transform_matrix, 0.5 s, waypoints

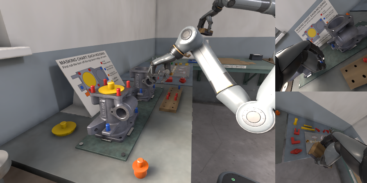R 519 -360 379, 0 -1 -100, 94 -34 0, 42, tips 16 14 124, 26 73 125, 6 73 124, -15 73 121. L 529 246 164, 8 4 -100, -94 -32 -9, 21, tips 17 -28 123, 25 -65 125, 6 -65 125, -13 -40 67. Base. Camera 197 835 367, 57 -74 -36, -80 -61 -2
right matrix: 0.344 0.939 -0.002 0.519 0.939 -0.344 -0.008 -0.360 -0.008 0.000 -1.000 0.379; gripper: 0.042; thumb: 0.016 0.014 0.124; index: 0.026 0.073 0.125; middle: 0.006 0.073 0.124; ring: -0.015 0.073 0.121
left matrix: 0.318 -0.945 0.077 0.529 -0.948 -0.316 0.043 0.246 -0.016 -0.087 -0.996 0.164; gripper: 0.021; thumb: 0.017 -0.028 0.123; index: 0.025 -0.065 0.125; middle: 0.006 -0.065 0.125; ring: -0.013 -0.040 0.067
base: 0.000 0.000 0.000

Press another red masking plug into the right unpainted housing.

right matrix: 0.344 0.939 -0.002 0.519 0.939 -0.344 -0.007 -0.360 -0.007 0.001 -1.000 0.380; gripper: 0.027; thumb: 0.020 0.050 0.115; index: 0.023 0.054 0.120; middle: 0.007 0.063 0.121; ring: -0.013 0.067 0.119
left matrix: 0.312 -0.946 0.084 0.526 -0.950 -0.312 0.021 0.145 0.006 -0.087 -0.996 0.100; thumb: 0.017 -0.027 0.123; index: 0.025 -0.066 0.125; middle: 0.006 -0.066 0.124; ring: -0.013 -0.041 0.066
